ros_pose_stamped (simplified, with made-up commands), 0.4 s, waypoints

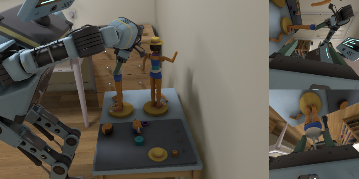R 444 12 251, -43 3 -90, -6 -100 0, 55. L 442 271 243, -12 -99 -6, -22 -4 97, 110. Base. Camera 595 -1066 741, -6 87 -49, 100 4 -5
right_pose: {position: {x: 0.4440, y: 0.0119, z: 0.2509}, orientation: {x: -0.975, y: 0.031, z: 0.219, w: 0.007}}
right_gripper: {position: 0.0546}
left_pose: {position: {x: 0.4420, y: 0.2708, z: 0.2429}, orientation: {x: 0.719, y: -0.122, z: 0.035, w: 0.683}}
left_gripper: {position: 0.1100}
base: {forward: 0.0000, left: 0.0000, turn_left: 0.000}

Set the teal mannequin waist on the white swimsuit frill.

right_pose: {position: {x: 0.4451, y: 0.0122, z: 0.2522}, orientation: {x: -0.975, y: 0.031, z: 0.219, w: 0.007}}
right_gripper: {position: 0.0616}
left_pose: {position: {x: 0.4420, y: 0.2706, z: 0.2426}, orientation: {x: 0.719, y: -0.122, z: 0.035, w: 0.683}}
